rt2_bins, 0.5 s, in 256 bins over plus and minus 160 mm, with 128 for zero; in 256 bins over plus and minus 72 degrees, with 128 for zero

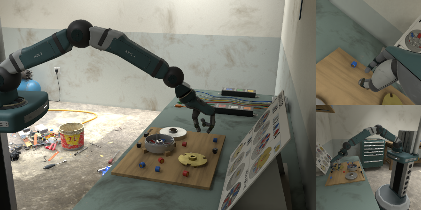R 802 40 895, 1 14 -99, 99 -16 -1, 10, tips 15 29 124, 15 64 125, 6 43 74. Base. Camera 773 -1189 1382, -11 95 -31, 99 12 0

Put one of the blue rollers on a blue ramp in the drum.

0 155 138 120 131 128 126 229 128 128 128 128 128 128 128 128 128 128 128 128
